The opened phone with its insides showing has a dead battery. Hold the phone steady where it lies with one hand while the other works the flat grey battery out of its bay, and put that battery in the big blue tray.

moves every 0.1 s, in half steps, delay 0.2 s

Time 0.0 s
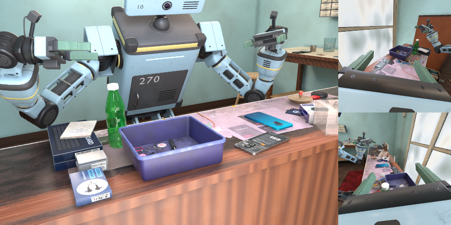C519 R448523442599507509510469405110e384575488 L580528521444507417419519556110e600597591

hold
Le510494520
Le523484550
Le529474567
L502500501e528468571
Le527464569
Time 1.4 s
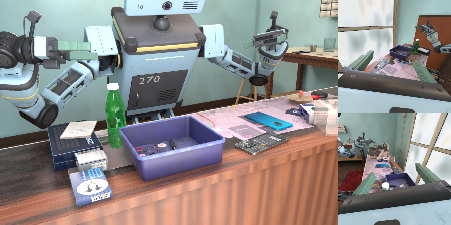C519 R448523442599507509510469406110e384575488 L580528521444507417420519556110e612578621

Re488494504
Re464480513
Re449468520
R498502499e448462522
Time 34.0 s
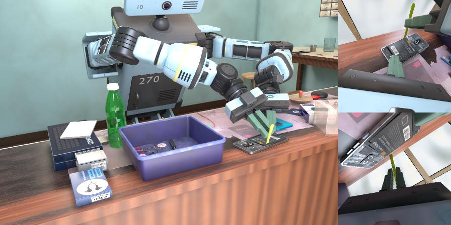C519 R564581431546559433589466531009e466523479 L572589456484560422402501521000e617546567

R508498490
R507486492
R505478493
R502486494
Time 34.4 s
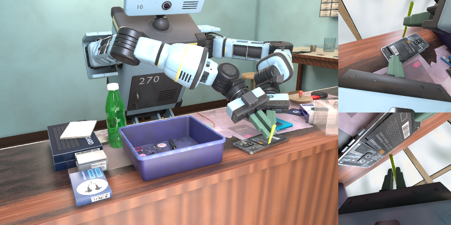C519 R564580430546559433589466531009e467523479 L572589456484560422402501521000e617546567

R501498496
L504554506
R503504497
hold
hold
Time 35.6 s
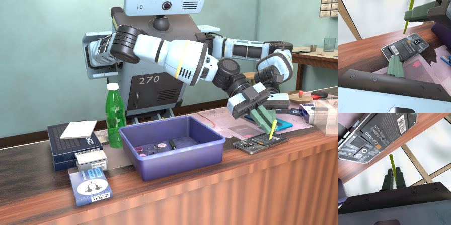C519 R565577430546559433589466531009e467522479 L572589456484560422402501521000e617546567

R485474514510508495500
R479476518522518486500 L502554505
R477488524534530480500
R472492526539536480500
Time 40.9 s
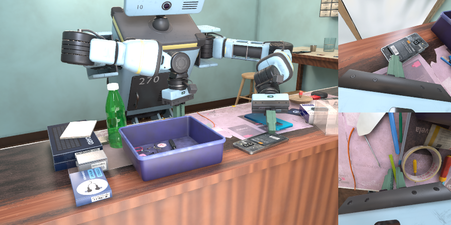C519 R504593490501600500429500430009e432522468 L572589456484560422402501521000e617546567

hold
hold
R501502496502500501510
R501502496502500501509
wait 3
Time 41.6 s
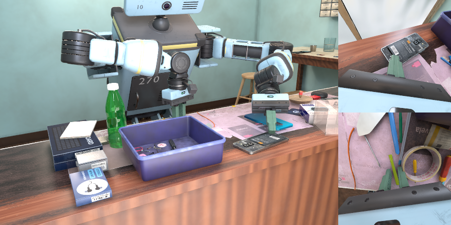C519 R504593490501600500429501430018e432523468 L572589456484560422402501521000e617546567

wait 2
R503494497
R503484497
R501470496
R501460496
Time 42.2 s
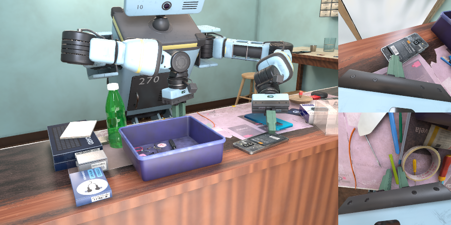C519 R504591490501600500429501430018e432522469 L572589456484560422402501521000e617546567

R503468497
hold
hold
hold
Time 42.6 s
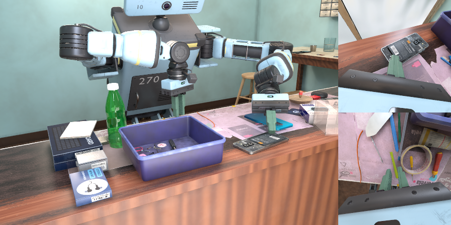C519 R504584490501600500429501430018e430519469 L572589456484560422402501521000e617546567

hold
R510478491
R524454481496502499540
R544448465489508496540
R564452450482512492540e538468513
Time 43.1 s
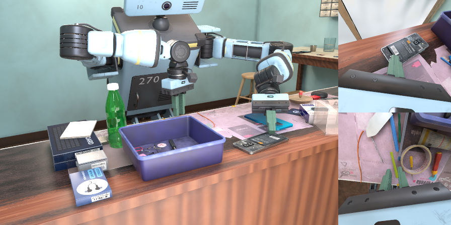C519 R505582490501600500429501430018e431518469 L572589456484560422402501521000e617546567

R575460442481512489540e543470515
R579472438482510490540e550480515
R581482437482510490530
R584488436482510490500
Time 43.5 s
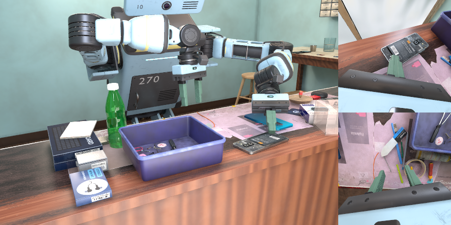C519 R517571481506599488424497435062e438511472 L572589456484560422402501521000e617546567

R584496436485510488500
R584502436485508488500
R584508436485508488500
R584514436483510488500
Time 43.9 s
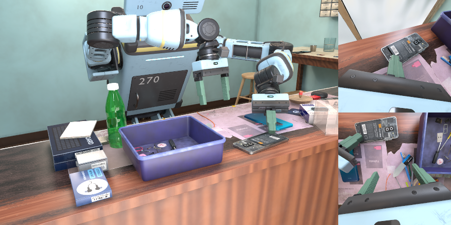C519 R535567468512596476419496442092e451511476 L572589456484560422402501521000e617546567

R581522437481510487500
R578534440482510485500
R572548445483510483500
R561560451482508485500
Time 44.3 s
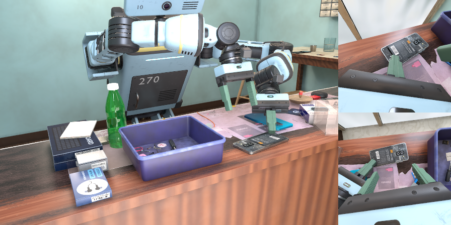C519 R552570455518591463414496449092e466516480 L572589456484560422402501521000e617546567

R538560469489504490500
R518550485
R507530492
R504514495
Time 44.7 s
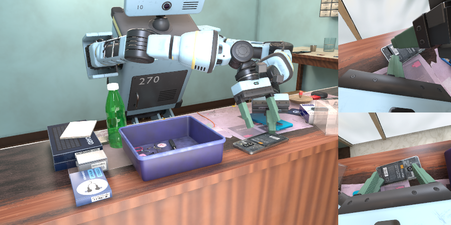C519 R565580446524585452411500454092e476525485 L572589456484560422402501521000e617546567

hold
hold
hold
hold
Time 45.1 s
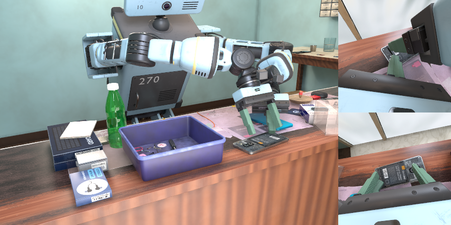C519 R565584445525584452411500454092e477527485 L572589456484560422402501521000e617546567

hold
R501506496
hold
R503506497
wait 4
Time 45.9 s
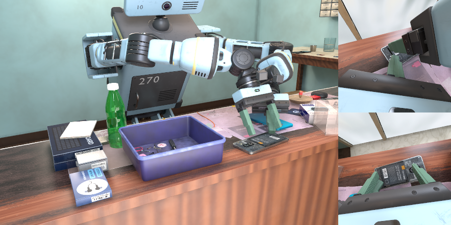C519 R565584445525584452411500454092e477528485 L572589456484560422402501521000e617546567

Re495514496
R503504497e498522495
R505508493500502500500e504518499
R507510492
R509510493
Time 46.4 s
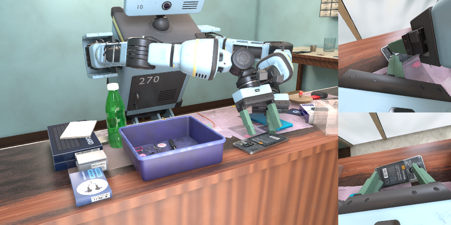C519 R565584445525584452411500454092e476530484 L572589456484560422402501521000e617546567

R510512491
R510512491
R509512493500500500500
R510510491
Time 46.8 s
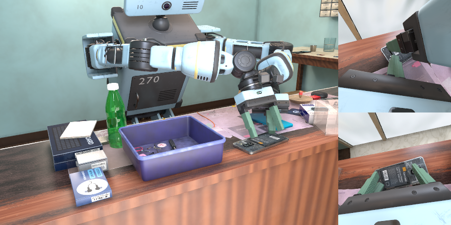C519 R566586444524584452411500455092e478532485 L572589456484560422402501521000e617546567

R510510491500502500500
R510512491
R506514494
R504514495
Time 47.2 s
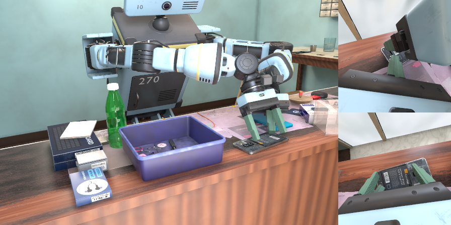C519 R568587443524584451410500456092e480534487 L572589456484560422402501521000e617546567

R501514496
R501516496
R504516495
R504516495
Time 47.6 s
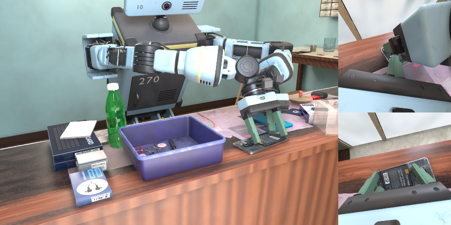C519 R568590442524584451410500456092e481535487 L572589456484560422402501521000e617546567

R501504496
hold
hold
hold
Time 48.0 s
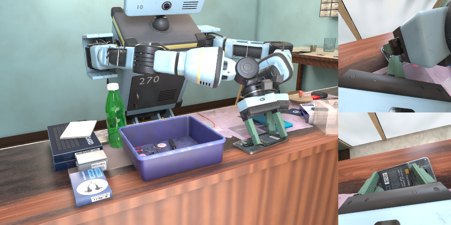C519 R568590442524584451410500456092e481536487 L572589456484560422402501521000e617546567

hold
hold
hold
R503506497
hold
R503508497
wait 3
R503508497500500500494
hold
hold
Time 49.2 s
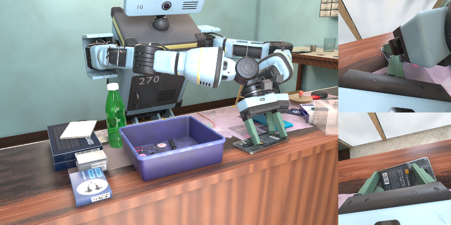C519 R568590442524584451410500456092e481536487 L572589456484560422402501521000e617546567

R503508497501500503494
hold
R502508494500500500494
hold
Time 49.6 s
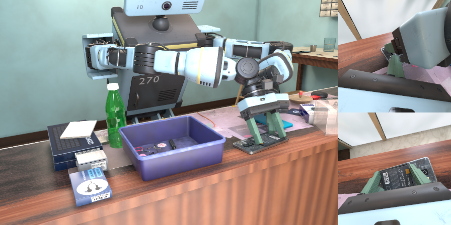C519 R568590442524584451410500456080e481536488 L572589456484560422402501521000e617546567

R500508494501500503494
hold
R500508494500500500494
hold
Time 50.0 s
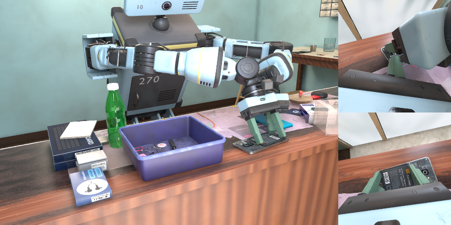C519 R569590443524584451410500455078e481536488 L572589456484560422402501521000e617546567

hold
R500506494501502503500
R500502494
R498496493
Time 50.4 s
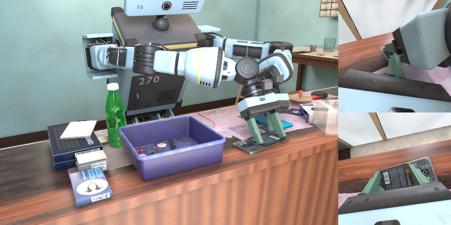C519 R569590443525584451411500455077e481536487 L572589456484560422402501521000e617546567

R496488492
R493480489
R488470485500502500494
R489472483
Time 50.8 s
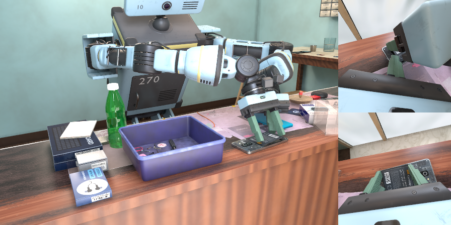C519 R568588443524584451410500455072e481535487 L572589456484560422402501521000e617546567

R492488487499502502494
hold
R495506490499502502494
hold
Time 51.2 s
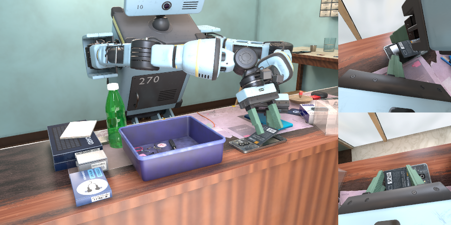C519 R567583442525584452410501455062e479532486 L572589456484560422402501521000e617546567

R496506488499500504494
hold
R495508490499502502494
hold
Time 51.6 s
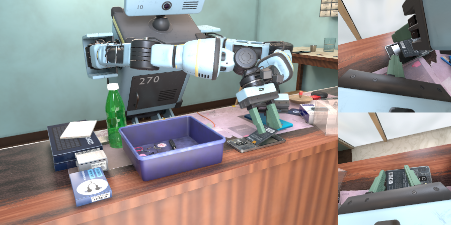C519 R567583442525584451411501455053e479531486 L572589456484560422402501521000e617546567

R495508490499502502494
hold
R497508490501502504494
R501504496500500500500
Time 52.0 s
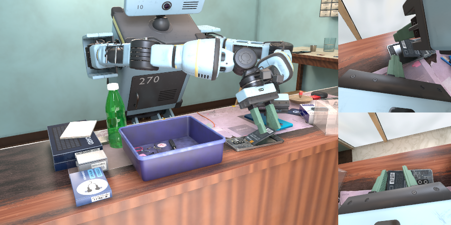C519 R567583442526583451411501455043e478532486 L572589456484560422402501521000e617546567

R503504499501500498494
hold
R500506494501500503494
hold
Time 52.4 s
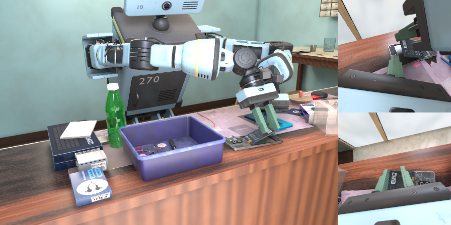C519 R568583442527583451411502455033e478531485 L572589456484560422402501521000e617546567

R496506492499502502494
hold
R498506493499500502494
hold
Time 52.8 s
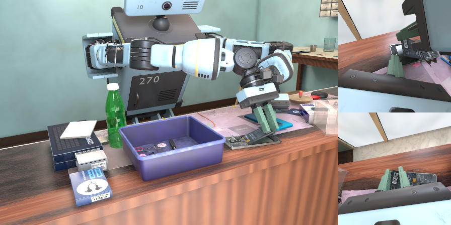C519 R568583442527583451411502455022e478531486 L572589456484560422402501521000e617546567

R498506493501500503494
hold
R498506495501502503496
hold
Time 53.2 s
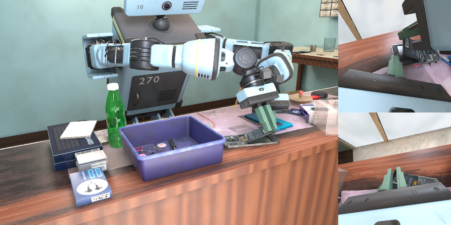C519 R568582442527583451411502455012e478531486 L572589456484560422402501521000e617546567

R498506495499500502497
hold
hold
R503504497
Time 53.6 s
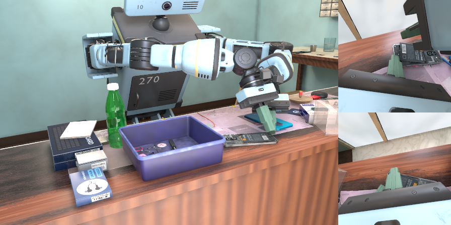C519 R567583442526583451411501455000e478531485 L572589456484560422402501521000e617546567

hold
hold
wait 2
R496506501503486503540
R490508505506472506540
